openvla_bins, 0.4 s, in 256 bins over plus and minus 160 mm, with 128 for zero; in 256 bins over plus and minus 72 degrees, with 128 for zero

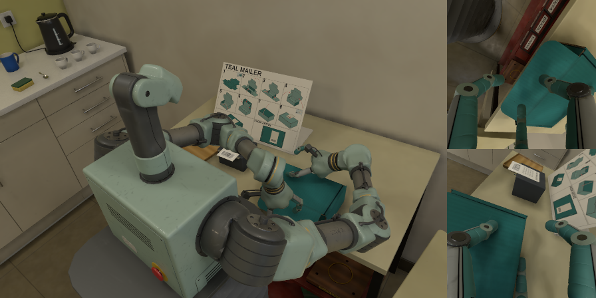R 266 65 1252, -59 15 80, 70 -41 59, 90, tips 0 -53 147, 46 27 146, -46 26 146. L 179 193 1095, 25 60 76, -44 -63 64, 67, tips 0 41 147, 36 -21 147, -36 -21 146. Base. Camera 951, -11 -77 -63

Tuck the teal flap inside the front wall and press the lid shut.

128 128 128 127 128 129 161 128 128 128 128 128 128 128 128 128 132 154 150 142 134 119 120 128 128 128 128 128 128 128 128 128 128 128 128
